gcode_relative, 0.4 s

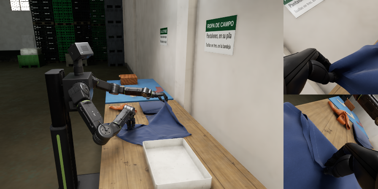R 384 -71 818, 0 0 -100, 17 99 0, 0, tips 13 30 106, 18 43 106, 4 43 106, -11 39 103, -24 40 91. L 743 188 922, 61 -22 -76, -72 26 -65, 0, tips 14 -30 105, 18 -42 105, 4 -42 106, -10 -39 102, -23 -40 91. Base. Camera 277 -1434 1470, 15 95 -28, 99 -16 -1

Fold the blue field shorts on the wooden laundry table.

T1 G91 G1 X2.0 Y6.0 Z13.9 A1.2 B-0.1 C-0.3 S0.0
